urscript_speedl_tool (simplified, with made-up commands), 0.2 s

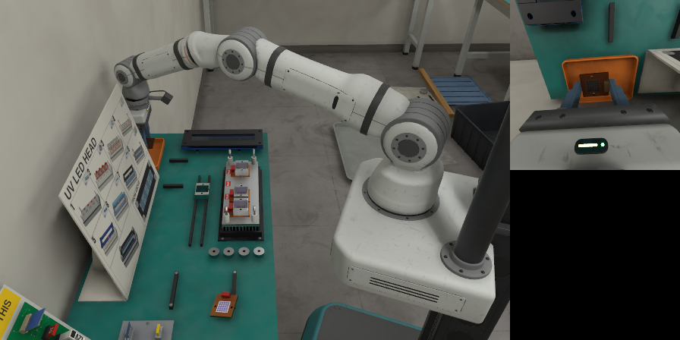R -333 745 1107, 1 100 0, 4 0 -100, 51. Base. Camera 1600, 0 61 79, 100 1 0

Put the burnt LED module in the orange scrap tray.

speedl(in_tool([-0.007, -0.006, 0.047, 0.00, 0.00, -0.03]), a=5)
rq_move(147)
set_base([0.000, 0.000, 0.00])
